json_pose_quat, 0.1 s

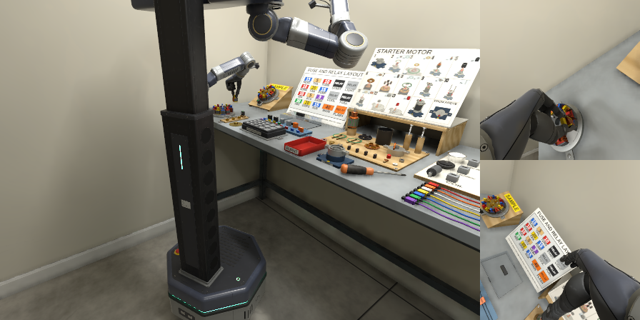R 462 -372 1237, 0 0 -100, 100 0 0, 96, tips 15 -12 123, 21 106 124, 4 106 125, -13 107 122, -28 104 102. L 519 176 979, 3 6 -100, -32 -95 -7, 3, tips 15 -34 125, 16 -58 126, 6 -45 63, -11 -43 56, -22 -41 51. Base. Camera -862 -655 1267, 79 46 -40, 50 -87 -1
{"right": {"position": [0.462, -0.372, 1.237], "rotation": [0.001, -0.707, -0.707, 0.000], "gripper": 0.096, "thumb": [0.015, -0.012, 0.123], "index": [0.021, 0.106, 0.124], "middle": [0.004, 0.106, 0.125], "ring": [-0.013, 0.107, 0.122], "little": [-0.028, 0.104, 0.102]}, "left": {"position": [0.519, 0.176, 0.979], "rotation": [0.032, -0.987, 0.160, -0.008], "gripper": 0.003, "thumb": [0.015, -0.034, 0.125], "index": [0.016, -0.058, 0.126], "middle": [0.006, -0.045, 0.063], "ring": [-0.011, -0.043, 0.056], "little": [-0.022, -0.041, 0.051]}, "base": [0.000, 0.000, 0.000]}

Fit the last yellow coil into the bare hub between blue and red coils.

{"left": {"position": [0.511, 0.181, 0.979], "rotation": [0.033, -0.995, 0.098, -0.006], "gripper": 0.000, "thumb": [0.016, -0.043, 0.122], "index": [0.018, -0.049, 0.123], "ring": [-0.010, -0.043, 0.056], "little": [-0.021, -0.041, 0.051]}}
